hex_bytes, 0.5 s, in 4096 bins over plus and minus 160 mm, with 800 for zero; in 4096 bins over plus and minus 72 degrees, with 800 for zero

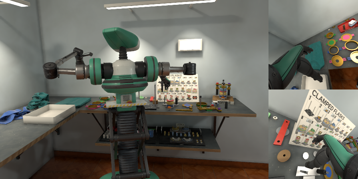R 281 385 1953, -1 100 1, 52 -1 85, 80, tips 15 -1 124, 24 94 126, 7 94 125, -10 40 66, -21 39 59. L -464 188 1811, -1 100 -1, 16 0 -99, 96, tips 15 12 123, 21 -106 124, 4 -106 125, -13 -107 122, -28 -104 102. Base. Camera 523, -1 19 98, 100 3 0

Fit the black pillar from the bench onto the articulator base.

10690C8237FE7F7978299800800800800800800800800800800800800800800800800800800800800800000800800800800800800800800800800800800800800800800800800
